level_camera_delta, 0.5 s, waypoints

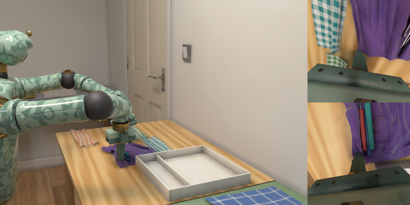R -137 495 1240, -2 100 4, 88 0 48, 0. L -121 506 1480, 23 97 10, -89 25 -38, 0. Base. Camera 521, 0 21 98, 100 1 0

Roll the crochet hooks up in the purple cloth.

R472502500500511501503 L500502500500500500501 B500500500
